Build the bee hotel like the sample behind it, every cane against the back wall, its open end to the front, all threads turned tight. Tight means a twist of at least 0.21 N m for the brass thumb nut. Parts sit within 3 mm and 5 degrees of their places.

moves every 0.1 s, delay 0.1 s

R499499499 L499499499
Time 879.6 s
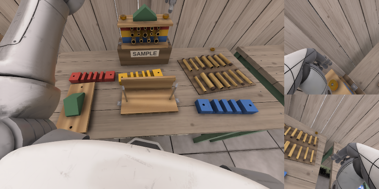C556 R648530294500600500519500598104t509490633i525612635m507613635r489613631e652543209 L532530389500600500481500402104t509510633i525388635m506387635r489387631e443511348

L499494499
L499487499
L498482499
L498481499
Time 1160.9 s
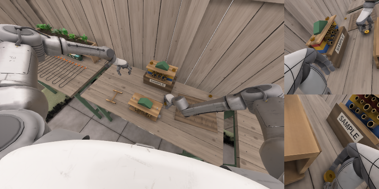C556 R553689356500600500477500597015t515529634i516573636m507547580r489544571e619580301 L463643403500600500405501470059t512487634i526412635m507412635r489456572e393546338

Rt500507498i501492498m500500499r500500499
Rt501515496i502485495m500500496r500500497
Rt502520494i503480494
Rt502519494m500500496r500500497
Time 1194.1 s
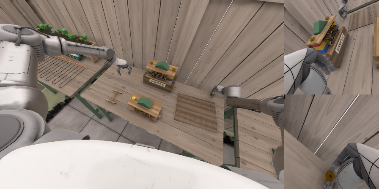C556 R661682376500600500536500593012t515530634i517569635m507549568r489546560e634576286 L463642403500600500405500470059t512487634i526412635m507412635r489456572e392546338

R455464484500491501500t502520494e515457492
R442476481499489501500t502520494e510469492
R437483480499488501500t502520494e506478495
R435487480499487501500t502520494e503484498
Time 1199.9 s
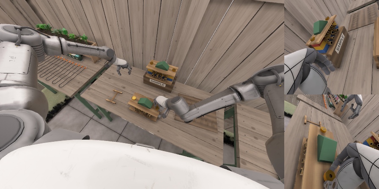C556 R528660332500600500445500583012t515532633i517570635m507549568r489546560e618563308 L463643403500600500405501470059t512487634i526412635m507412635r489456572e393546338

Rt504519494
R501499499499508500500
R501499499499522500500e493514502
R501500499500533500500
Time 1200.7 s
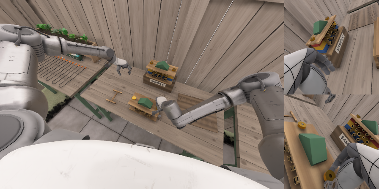C556 R528659332499600500495500600011t516532633i516570635m507549567r489546560e612574309 L463642404500600500405501470059t512487634i526412635m507412635r489456572e393546338

R501500498500515499500t500501500i500501500
Rt500499500
Ri500501500
Rt500499500
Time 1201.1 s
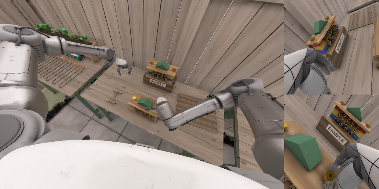C556 R528660332500600499521501598014t515531634i516572636m507549567r489546560e607581310 L463642404501600500405501470059t512487634i526412635m507412635r489456572e393546338

R501499499t500499500i500501500
Rt499497500i500502500
Ri500503500
Rm500500501r500499501
Rm500499506r500498505
Rm500498508r500498508
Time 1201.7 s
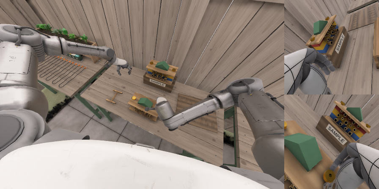C556 R528660332500600499521501598019t515527634i516575636m507549568r489546560e607581310 L463642404500600500405501470059t512487634i526412635m507412635r489456572e393546338

Rm500498508r500498508
Rm500498505r500499506
Rt500499501m500499503
Rm500500502r500500502
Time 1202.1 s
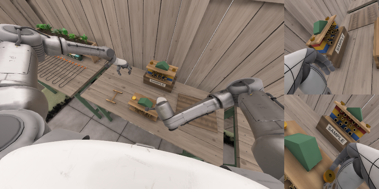C556 R528660332500600499521501598018t515527634i516576636m507546576r489543569e607581310 L463642404500600500405501470059t512487634i526412635m507412635r489456572e393546338

R496499499t500500501i500499500m500501502
R488498500t500501500r500500501
R485498498501501501500m500501502
R490499492
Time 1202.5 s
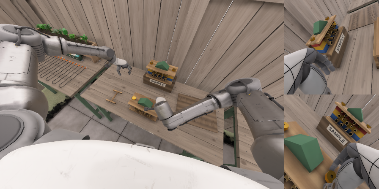C556 R526659332500600499521501598018t515527635i516576636m507546579r489543571e605582311 L463642404500600500405500470059t512487634i526412635m507412635r489456572e393546338

R505499488e504500498
R523499488e519492492
R529499498
R522500509i499492499
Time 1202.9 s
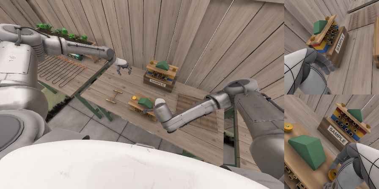C556 R527659329499600501522500598021t515527634i517581637m507547580r489543571e607582310 L463642403501600500405501470059t512487634i526412635m507412635r489456572e393546338

R502500516i500493499
R480499515i500498499e480499513
R473499503
R480499488i500501500
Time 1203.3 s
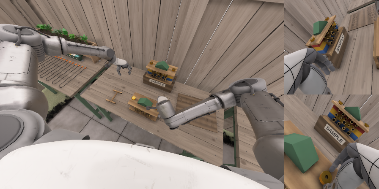C556 R528660334499600500522500598020t514524635i516573635m507547580r489543571e606580311 L463642404500600500405500470059t512487634i526412635m507412635r489456572e392546339

R499500480t501504499
R521500482t500501500e518497491
R529499495
R523500509i499493499
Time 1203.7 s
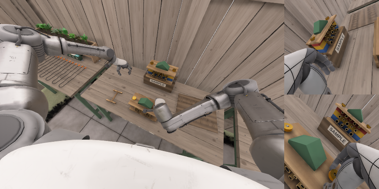C556 R527659329499600501522500598020t515527634i517581636m507547580r489543571e607583309 L463643403501600500405501470059t512487634i526412635m507412635r489456572e394546338

R502499517i500493499
R480499515i500498500
R472500502e475505513
R479499488t501504499i500501500
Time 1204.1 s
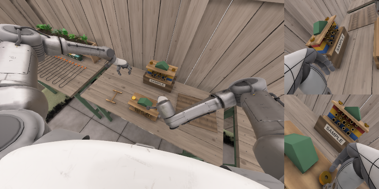C556 R528660334499600500522500598021t514523635i516574635m507547580r489543571e606580310 L463642404500600500405500470059t512487634i526412635m507412635r489456572e392546339

R499499480t501504499
R522499482t500501500
R530500495500500500500
R524501509i499493499e516486496
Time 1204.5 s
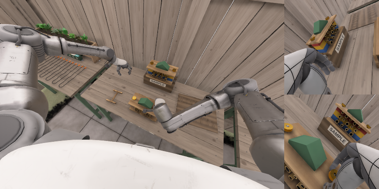C556 R527659329499600501522500598020t515528634i517581636m507547580r489543571e607583309 L463643403501600500405501470059t512487634i526412635m507412635r489456572e394546338

R502499517i500493499e498489507
R479499516i500498500e480499513
R471499503e476508511
R479499488t501504499e483510505
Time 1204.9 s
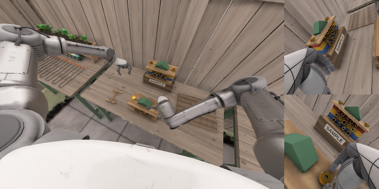C556 R528660334499600500522500598021t514523635i516574635m507547580r489543571e606580311 L463642404500600500405500470059t512487634i526412635m507412635r489456572e392546339

R500499480t501504499e500506497
R522499482e519498490
R529500494t500499500e525491489
R523501509t500499500e517489494
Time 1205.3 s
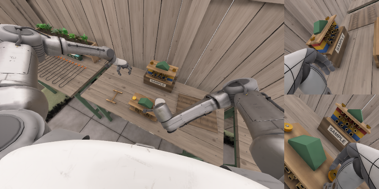C556 R527659329499600501522500598020t515528634i517581636m507547580r489543571e606582310 L463643403501600500405501470059t512487634i526412635m507412635r489456572e394546338

R502500517i500493499e499492504
R480500515i500498499e481500512
R472499502i499500500e476506512
R479498488t501504500i500501500
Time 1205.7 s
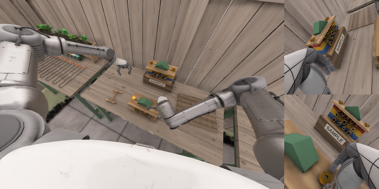C556 R528660334499600500522500598021t514523634i516573635m507547580r489543571e606580311 L463642404500600500405500470059t512487634i526412635m507412635r489456572e392546339

R499499480t501504500
R522500482t500501500
R530500495e526490489
R523501509i499493499e516486496
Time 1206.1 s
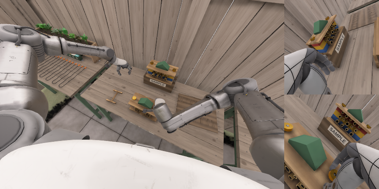C556 R527659329499600501522500598021t515527634i517581636m507547580r489543571e606582310 L463643403501600500405501470059t512487634i526412635m507412635r489456572e394546338

R502499517i500493499e498491505
R479499515i500498500e481500512
R472499503e476506512
R479499488i500501500
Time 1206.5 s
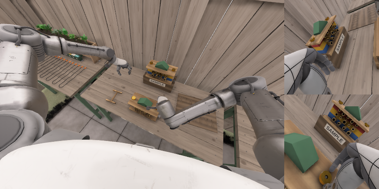C556 R528660334499600500522500598021t514523635i517574635m507547580r489543571e606579311 L463642404500600500405500470059t512487634i526412635m507412635r489456572e392546339

R500499480t501504499
R522499482t500501500
R529500495e524490490
R523501509i499493499e516486496
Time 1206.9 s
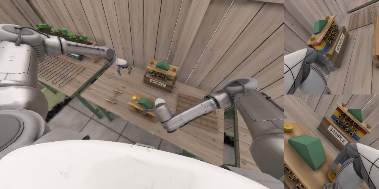C556 R527659329500600500522500598020t515527634i517581636m507547580r489543571e606582310 L463642403501600500405501470059t512487634i526412635m507412635r489456572e394546338

R502500517i499493499e499490505
R480499515i500498500e481499512
R472499502
R479498488i500501500
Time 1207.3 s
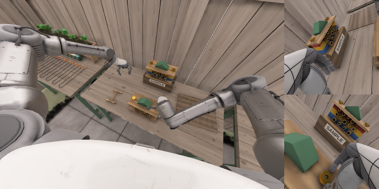C556 R528660334499600500522500598021t514523635i516574635m507547580r489543571e605579312 L463642404500600500405500470059t512487634i526412635m507412635r489456572e392546339

R499499480t501504499
R522500482e519498490
R529500492
R521501501i499493499
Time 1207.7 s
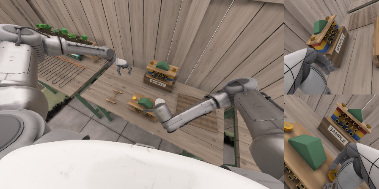C556 R527659329499600501522500598020t515527634i517581636m507547580r489543571e606581310 L463643403501600500405501470059t512487634i526412635m507412635r489456572e394546338

R504500506t500499500i500492499
R489499507i500497500
R486499504i500499500
R492499501i500501500
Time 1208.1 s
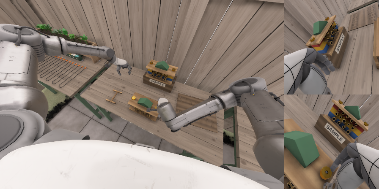C556 R529660331499600500522500598017t515527634i516574635m507547580r489543571e607580310 L463642404500600500405500470059t512487634i526412635m507412635r489456572e392546339

hold
hold
hold
hold
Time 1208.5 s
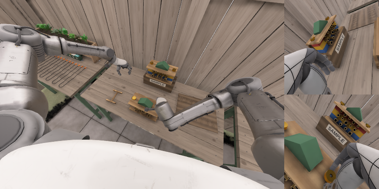C556 R528660331500600500522500598018t515527634i516575635m507547580r489543571e606581310 L463642403501600500405501470059t512487634i526412635m507412635r489456572e393546338

R493500501e492498505
R486499502
R488499497
R497499490
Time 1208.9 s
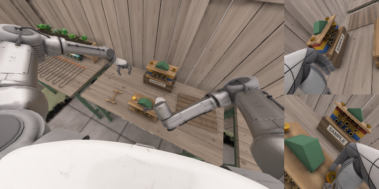C556 R525660332499600500522500598018t515527634i516575635m507547580r489543571e603581312 L463643404500600500405501470059t512487634i526412635m507412635r489456572e393546338

R514499487
R528500491e524491490
R527501503i499495500
R514500514i500492499
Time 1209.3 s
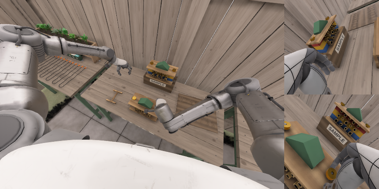C556 R529660329500600500522500598021t515527634i516581636m507547580r489543571e607581310 L463643403501600500405501470059t512487634i526412635m507412635r489456572e393546338

R490499517i500497500
R474499510e476503513
R475498495e478507510
R488499483t501505500i500501500e490508502
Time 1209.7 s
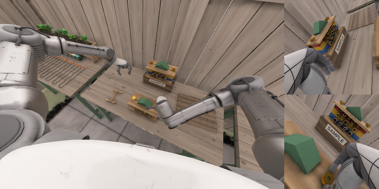C556 R527660334499600500522500598022t514522634i516574635m507547580r489543571e604580312 L463642404500600500405500470059t512487634i526412635m507412635r489456572e392546339

R511500480e510503493
R528499488t500501500e524493489
R528500502i499497499
R514500514i500492499
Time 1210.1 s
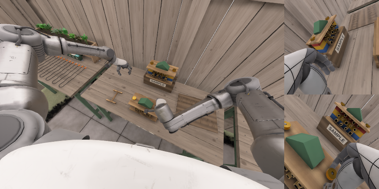C556 R529660329499600500522500598020t515527634i516581636m507547580r489543571e607580310 L463643403501600500405501470059t512487634i526412635m507412635r489456572e394546338

R490499517i500497500
R473499510i500499500e476502514
R474499495
R488499483
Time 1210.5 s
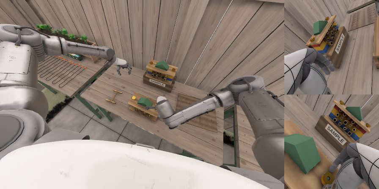C556 R527660334499600500522500598022t514523634i516574635m507547580r489543571e604579312 L463642404500600500405500470059t512487634i526412635m507412635r489456572e392546339

R511500480
R528499488e523493489
R528500502
R514500514i500493499
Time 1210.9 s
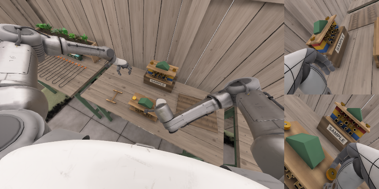C556 R529660329500600500522500598021t515527634i516581636m507547580r489543571e607580310 L463643403501600500405501470059t512487634i526412635m507412635r489456572e394546338

R490499517
R473499510i500499500e476503514
R475499495e478506511
R488499483t501505500
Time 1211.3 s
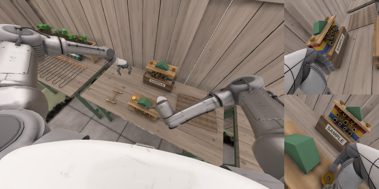C556 R527660334499600500522500598022t514523634i516574635m507547580r489543571e604579312 L463642404500600500405500470059t512487634i526412635m507412635r489456572e392546339

R511500480
R528500487t500501500
R528500502e522487492
R514500514t500499500i500492499e508487500
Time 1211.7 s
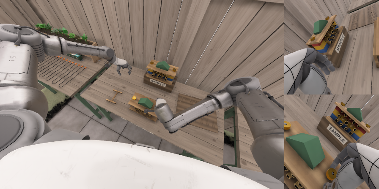C556 R529660329500600500522500598020t515528634i516581636m507547580r489543571e607581310 L463642403501600500405501470059t512487634i526412635m507412635r489456572e394546338

R490499518i500497500e489494509
R473500511i500499500e476504513
R475499495i500501500e479508509
R488499482t501506499
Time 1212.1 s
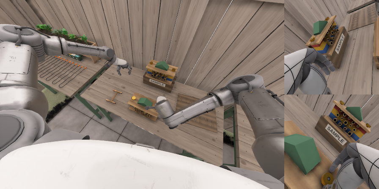C556 R527660334499600500522500598022t514522635i516574636m507547580r489543571e604579313 L463642404500600500405500470059t512487634i526412635m507412635r489456572e392546339

R512499480
R528500487t500501500e523494489
R528500503
R514500515i499492499
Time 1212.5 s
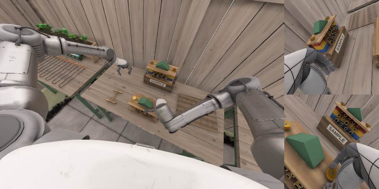C556 R529660329500600500522500598020t515527634i517581636m507547580r489543571e607580310 L463643403501600500405501470059t512487634i526412635m507412635r489456572e394546338

R490499517
R473499510i500499500e476503513
R475499495e478507510
R488499483t501505499e490508502
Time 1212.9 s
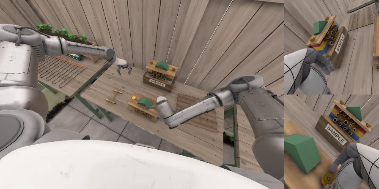C556 R527661334499600500522500598022t514522635i516574635m507547580r489543571e604579313 L463642404500600500405500470059t512487634i526412635m507412635r489456572e392546339

R511500480e510503493
R527499487e523494489
R528501502
R514500514i499493499
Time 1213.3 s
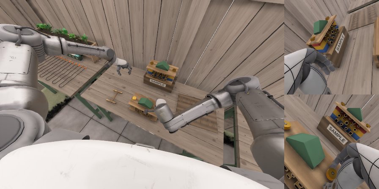C556 R529660329500600500522500598020t515527634i517581636m507547580r489543571e607580311 L463643403501600500405501470059t512487634i526412635m507412635r489456572e394546338

R491499517
R473499510i500499500e477503513
R475499495t500501500e478506510
R488499483t501505500e490507503
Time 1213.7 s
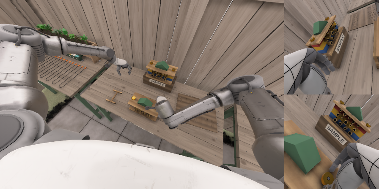C556 R527661334499600500522500598022t514523634i516574635m507547580r489543571e604579313 L463642404500600500405500470059t512487634i526412635m507412635r489456572e392546339

R511500480e510502494
R527500486t500501500
R527500497
R513500504i500492499
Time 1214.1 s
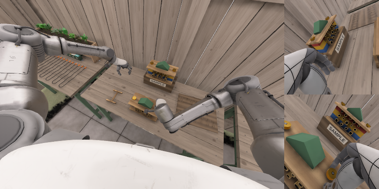C556 R529660328500600500522500598020t515527634i517581636m507547580r489543571e607580311 L463643403501600500405501470059t512487634i526412635m507412635r489456572e394546338

R496499508t500499500i500496499
R486499506i500499500
R489500503
R496499500i500501500
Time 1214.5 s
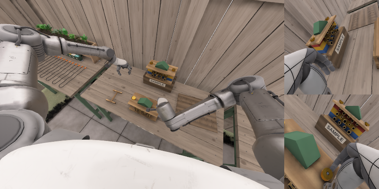C556 R529661331499600500522500598017t515527634i517573635m507547580r489543571e606579311 L463642404500600500405500470059t512487634i526412635m507412635r489456572e392546338

R501499498
hold
hold
hold
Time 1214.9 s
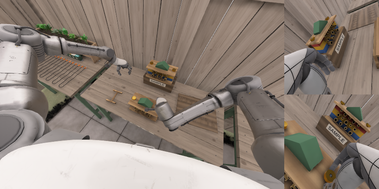C556 R528661331500600500522500598018t515527634i517574635m507547580r489543571e605580311 L463642403500600500405501470059t512487634i526412635m507412635r489456572e393546338

R492499501e492497506
R486499502500499499500
R488499497
R496499490
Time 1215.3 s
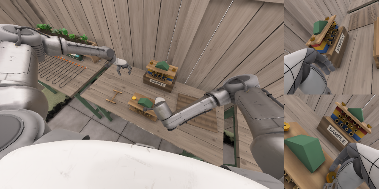C556 R525661332500600500521500598018t515527634i517575635m507547580r489543571e602579313 L463642404500600500405501470059t512487634i526412635m507412635r489456572e393546338

R513499487
R528499491e525492489
R527500503e522488492
R514500515i499492499e509487500
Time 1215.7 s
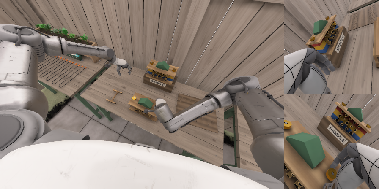C556 R529660329501600500521500598021t515527634i517581636m507547580r489543571e606580311 L463643403501600500405501470059t512487634i526412635m507412635r489456572e393546338

R491500517i499497500e490496508
R474499510i500499500e477504512
R474498495e479509508
R487499483t501506499e490509502
